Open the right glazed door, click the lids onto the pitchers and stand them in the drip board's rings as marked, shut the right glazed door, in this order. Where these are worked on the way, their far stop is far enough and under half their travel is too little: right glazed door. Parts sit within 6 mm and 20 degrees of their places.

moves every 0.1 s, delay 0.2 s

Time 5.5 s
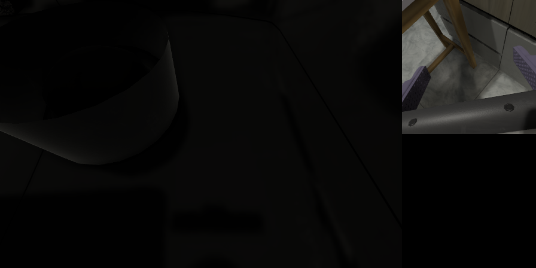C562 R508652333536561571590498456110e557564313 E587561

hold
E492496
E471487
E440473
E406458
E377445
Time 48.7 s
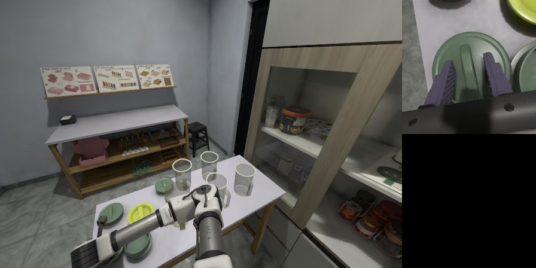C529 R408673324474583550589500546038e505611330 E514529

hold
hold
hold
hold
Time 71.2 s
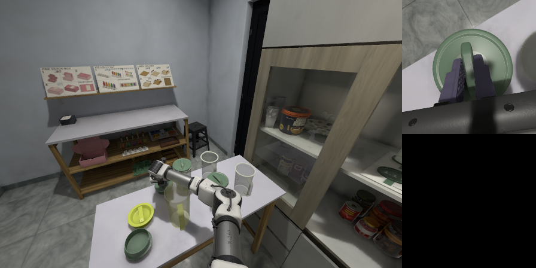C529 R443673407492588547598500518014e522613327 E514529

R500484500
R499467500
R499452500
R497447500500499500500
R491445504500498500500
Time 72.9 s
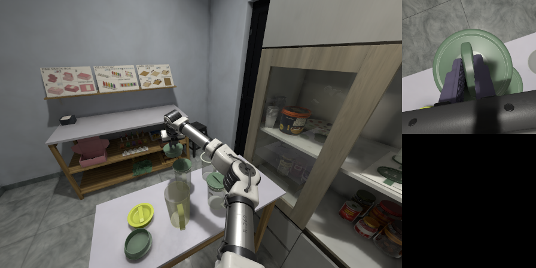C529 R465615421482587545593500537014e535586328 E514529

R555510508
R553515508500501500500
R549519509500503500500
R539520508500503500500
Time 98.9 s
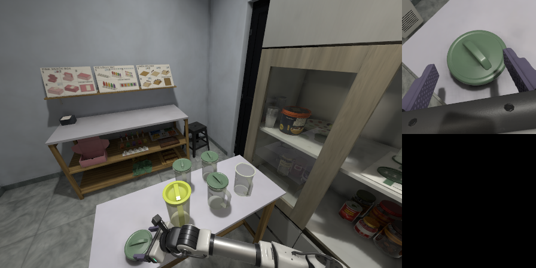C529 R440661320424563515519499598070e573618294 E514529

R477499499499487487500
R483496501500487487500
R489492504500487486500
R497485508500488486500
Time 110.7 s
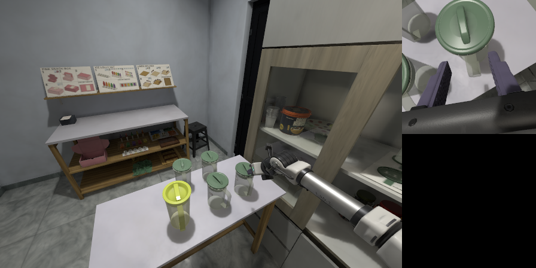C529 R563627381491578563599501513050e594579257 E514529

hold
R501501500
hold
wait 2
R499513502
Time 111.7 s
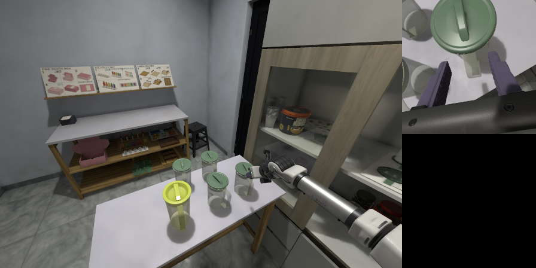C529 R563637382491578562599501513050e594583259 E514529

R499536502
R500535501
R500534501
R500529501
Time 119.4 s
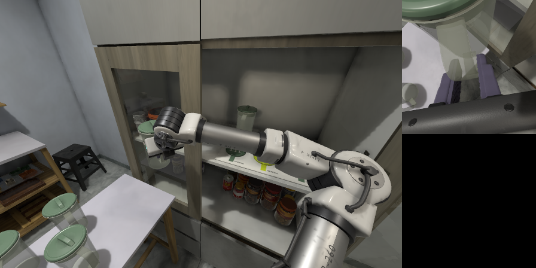C529 R467583355471578556589500546021e569554297 E514529

R539478473500519500500e515487470
R541480478500519500500e512494476
R543483487500519500500e511504484
R545485497500519500500e511503483
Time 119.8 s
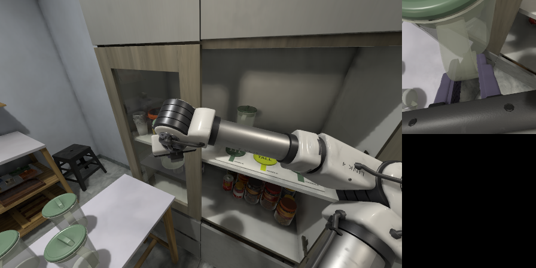C529 R482574344487577562598500521021e575551287 E514529

R548487509500520500500e510498480
R550488518500519500500
R550492526500517500500
R548495531500515500500
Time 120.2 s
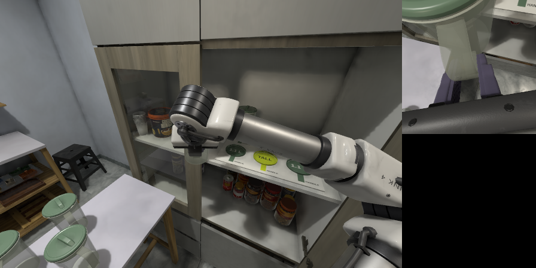C529 R502568346504578563600500494021e580552279 E514529

R546497534500513500500
R545498535501511499500
R544499535501510499500
R544501536501509500500
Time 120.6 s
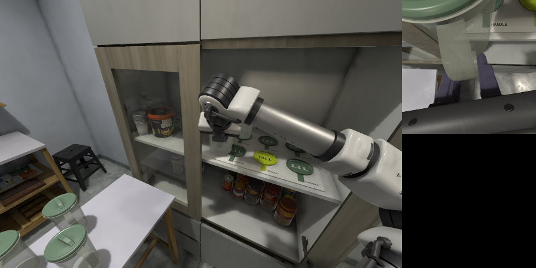C529 R524567362517578560596500473021e582552276 E514529

R544502536501507500500
R544503535501507500500
R544504533501506500500e500509508
R545506532501505499500
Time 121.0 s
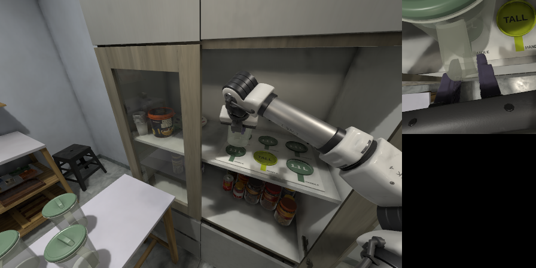C529 R540568375522578558593501463021e582554277 E514529

R547507531501504499500
R547507529501504500500
R548507526501504500500
R550509523501503499500
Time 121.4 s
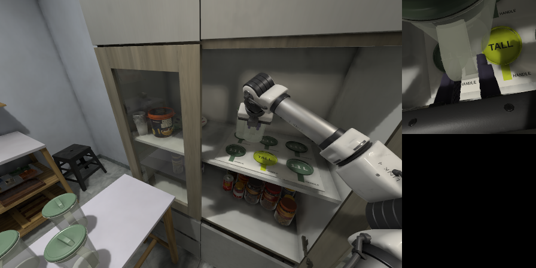C529 R559571388526578556590501457021e582558280 E514529

R551510521501502499500
R552511518
R552511514501501500500
R552512510
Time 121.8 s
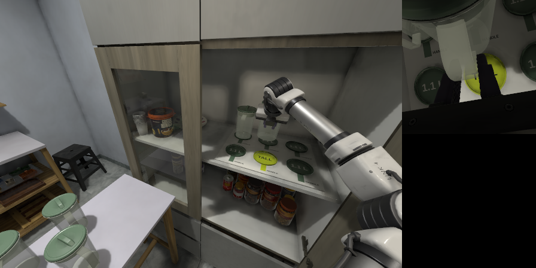C529 R581575397529578555589500454021e582562282 E514529

R553513506
R553514503501499499500
R552514500
R549514499501498500500
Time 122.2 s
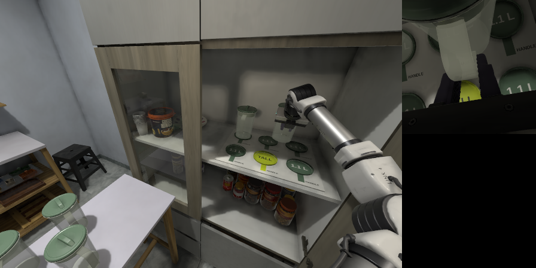C529 R603580400529578556589500454021e583567283 E514529

R540512501
R529510503500499499500
R515505503
hold
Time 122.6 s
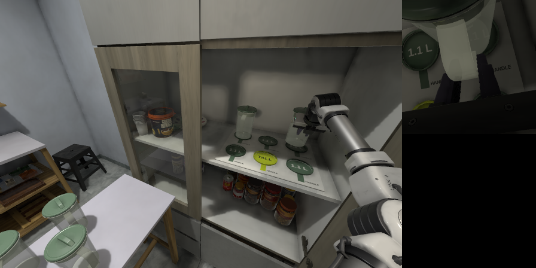C529 R620586400527578556589501455021e583570285 E514529

R500499501
hold
R500500501
R501507500
R503514500
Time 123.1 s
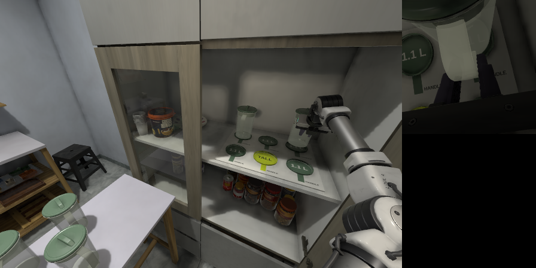C529 R622586401528578556589500455021e583570286 E514529

R503514500
R501509500
R500506500
R500506499
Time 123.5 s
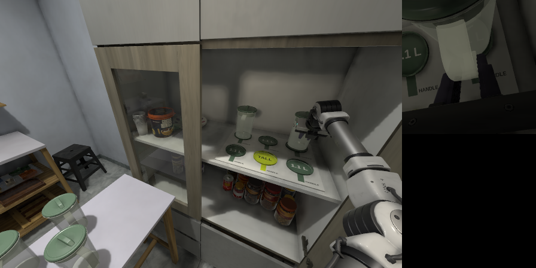C529 R623592401528578556590500455021e584573285 E514529

hold
R500501500
hold
hold
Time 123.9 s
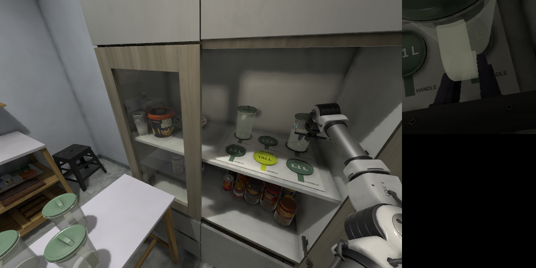C529 R623593401528578556590500456021e584574284 E514529

R500500500500500500530
hold
hold
hold
hold
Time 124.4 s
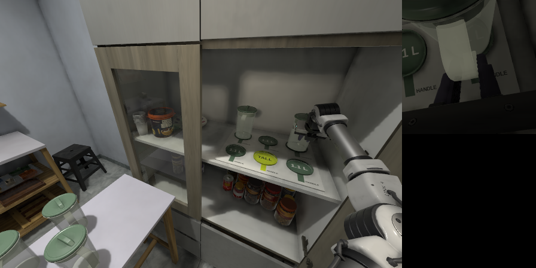C529 R623593401528578556589500455025e584574284 E514529

hold
hold
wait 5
R493494487
R485487477
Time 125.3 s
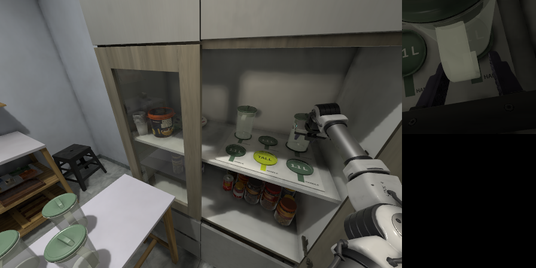C529 R623593401528578556589500455051e584574284 E514529

R474478482500504500500
R463475496500507500500e498486499
R452478506500506500500
R448485508500504500500
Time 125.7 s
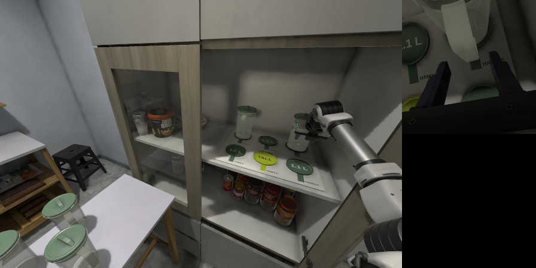C529 R613585395531577555587500451051e587570278 E514529

R446490505499500500500
R445494501499497500500
R444498499500494501500
R443501497500493501500
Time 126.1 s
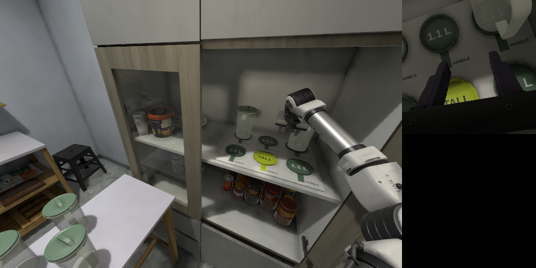C529 R590580396532578554586500450051e584566280 E514529

R444503495500491500500
R443505493500490500500
R444507491500489500500
R445508490500489501500
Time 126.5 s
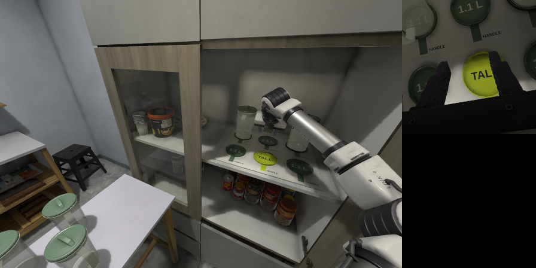C529 R566581394525577558592500460051e584565281 E514529

R445509489499488501500
R445510487499487500500e499508506
R445511486500487500500
R446512485500486500500
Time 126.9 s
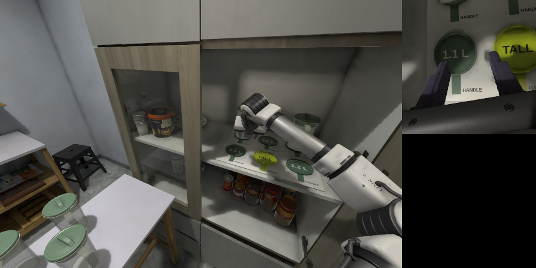C529 R546585390516578561597500475051e584567282 E514529

R447512484500486500500
R447512482500486501500
R447513481500485501500
R447514480499485500500
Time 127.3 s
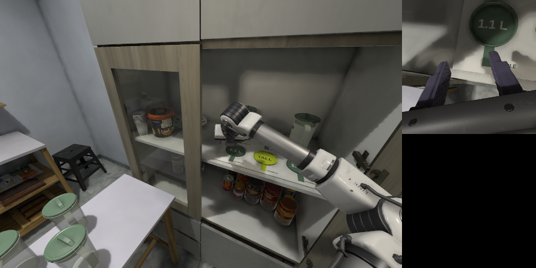C529 R520590382502577563600500497051e583569286 E514529

R448514480499485500500
R448514479500485500500
R449514478500485500500
R449514476500484500500
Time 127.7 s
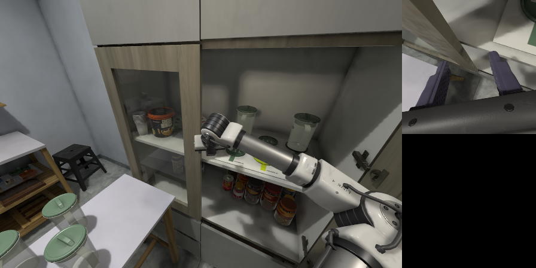C529 R501595374490578562599500516051e580572291 E514529

R449515475500484501500
R450515475500484501500
R450515474500484500500
R451515473500484500500
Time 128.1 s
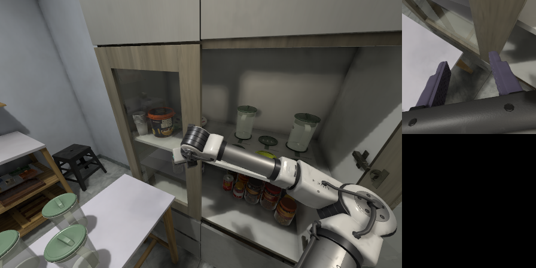C529 R477602362474577558591500540051e575574298 E514529

R451515471499484500500
R452515470499485500500
R453515470500485500500
R453515469500484500500
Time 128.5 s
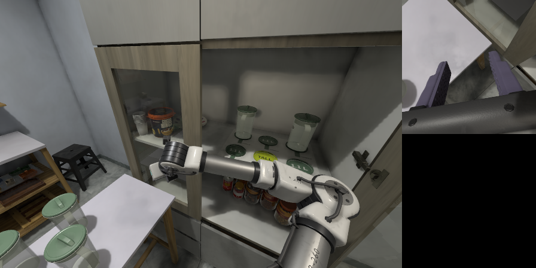C529 R459608352464578551582500558051e567576308 E514529

R454515467500484501500
R455515466500484501500
R456514465500485500500
R457514464500485500500
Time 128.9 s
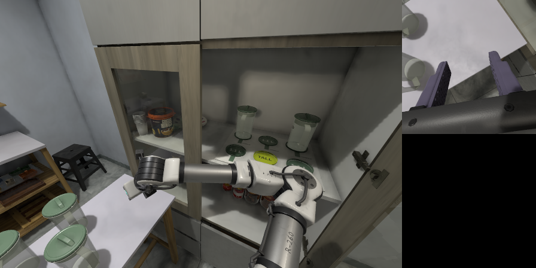C529 R439614338453578542566500575051e555578317 E514529

R458514462500485500500
R460514461500486500500
R462514461500487500500
R465514461500488501500
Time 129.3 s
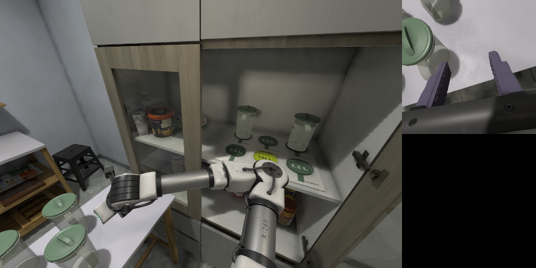C529 R419621320445578530547500588051e539580326 E514529

R473514467499491501500
R482512475500494500500
R491508487500497500500
hold
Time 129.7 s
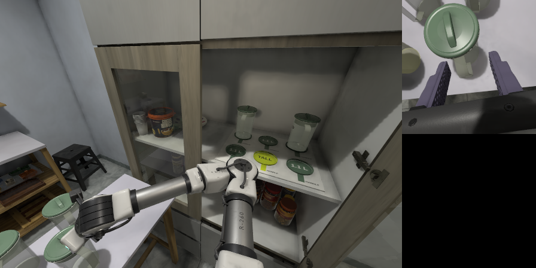C529 R409626308441578522535500594051e525583330 E514529

hold
hold
R499512501500499500500
R498525502500498500500
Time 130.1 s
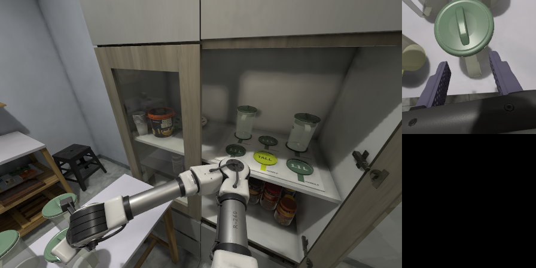C529 R407627305440578521533500594051e524584331 E514529

R498535502500497499500
R499538501
R499537501500499500500
R499535501
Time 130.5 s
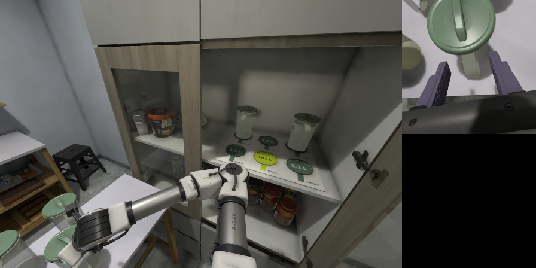C529 R406640306440578519530500595051e524591331 E514529

R499535501
R499534500
R499529500
R500523500e499511498
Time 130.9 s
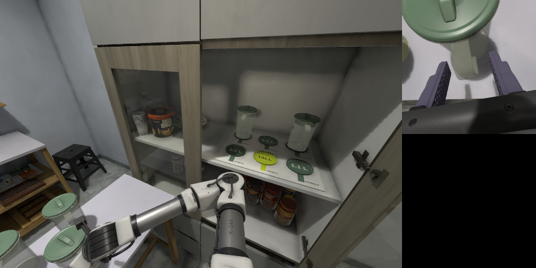C529 R406653306440578519530500595051e524602330 E514529

R500513500e499504499
Re500501500
hold
R500500500500500500460
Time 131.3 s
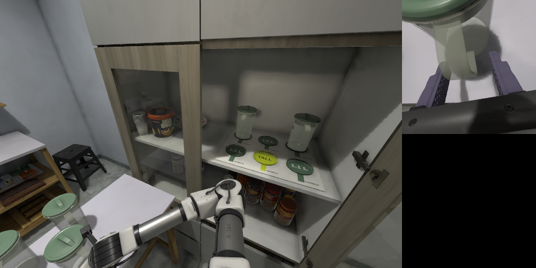C529 R406661306440578519530500595051e524605329 E514529

R500500500500500500460
R500500500500500500460
hold
hold
R500500500500500500464
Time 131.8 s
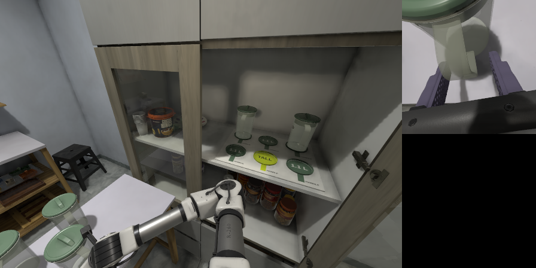C529 R406661306440578519530500595036e524605329 E514529

hold
hold
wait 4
R500484500
R500467500
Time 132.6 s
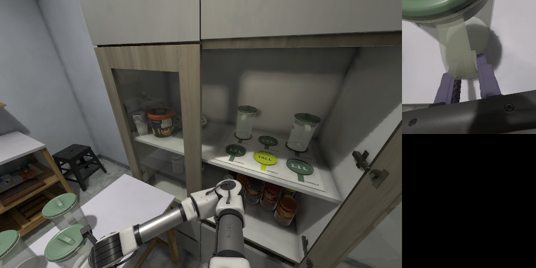C529 R406661306440578519530500595021e524605329 E514529

R499453501500503500500
R499447501500506500500e493469505
R500443502500508500500e491467504
R502443503501509501500e493467503
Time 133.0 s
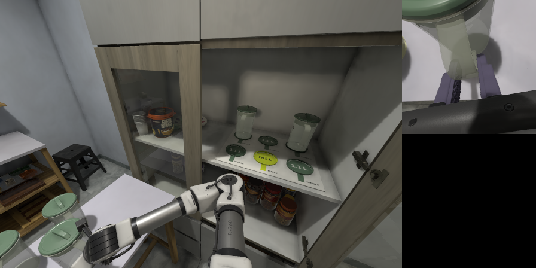C529 R406647307441578520533500594021e523595331 E514529

R505444504500510501500
R509444505500510501500
R514445506500509500500
R517447506500509500500
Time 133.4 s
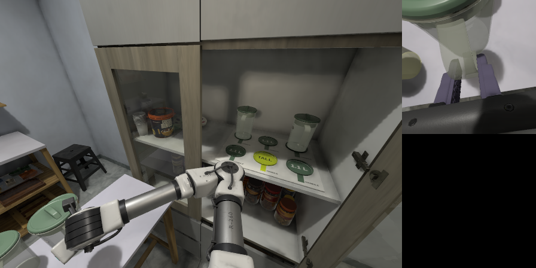C529 R408621308445578529547500588021e521582331 E514529

R521448508500510501500
R526450509501509501500
R530453510500509500500
R533455511500508500500
